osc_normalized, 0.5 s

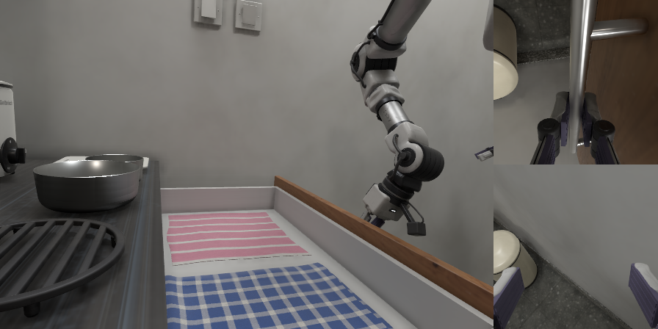R 565 -526 867, 61 54 -58, 65 -76 -1, 96. L 267 233 711, 37 26 -89, 0 96 28, 11. Camera -279 680 974, 94 -29 -16, -29 -96 6

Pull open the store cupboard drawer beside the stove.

[0.000, 0.000, 0.000, 0.000, 0.000, 0.000, -1.00, -0.001, -0.003, -0.001, -0.005, 0.004, 0.002, 0.46]
